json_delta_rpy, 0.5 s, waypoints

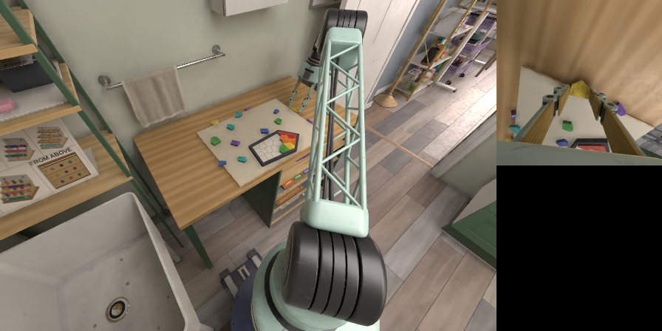R 719 -716 46, 1 30 -95, -96 -27 -9, 54. Base. Camera 42 163 784, 50 -38 -78, -60 -80 0

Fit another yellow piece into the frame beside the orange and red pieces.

{"arm": {"position": {"x": -26.0, "y": 64.3, "z": 37.5}, "rotation": {"roll": -5.3, "pitch": 5.9, "yaw": -23.2}, "grip": 0.23}}
